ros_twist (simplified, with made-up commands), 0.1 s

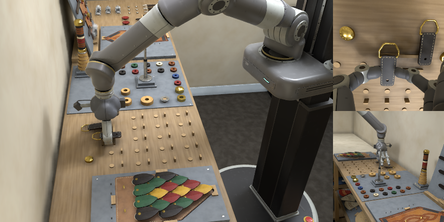R 688 -47 34, 0 -4 -100, -23 -97 4, 24, tips 0 -26 158, 30 118 163, 0 22 160, -30 115 165. Base. Camera 864 953 861, -30 -75 -59, -93 36 2

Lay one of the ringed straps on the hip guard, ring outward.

twist: {linear: {x: 0.036, y: 0.197, z: 0.066}, angular: {x: 0.00, y: 0.00, z: 0.00}}
gripper: {position: 0.020}
thumb: {thumb_x: 0.000, thumb_y: 0.000, thumb_z: 0.000}
index: {index_x: 0.000, index_y: 0.000, index_z: 0.000}
middle: {middle_x: 0.000, middle_y: 0.000, middle_z: 0.000}
ring: {ring_x: 0.000, ring_y: 0.000, ring_z: 0.000}
cmd_vel: {linear: {x: 0.000, y: 0.000}, angular: {z: 0.00}}
